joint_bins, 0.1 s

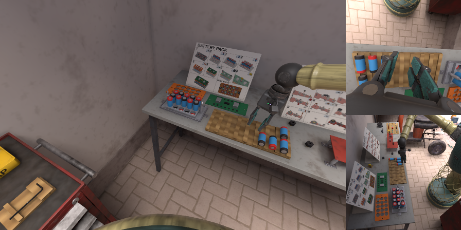R joints 124 48 47 108 -63 -65 73, 699 -240 151, -7 14 -99, 48 87 10, 36. Torso joints 633. Base. Camera 131 17 667, 71 16 -69, 21 -98 0

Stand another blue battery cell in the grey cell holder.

129 130 123 134 113 129 122 82 128 128 128 128
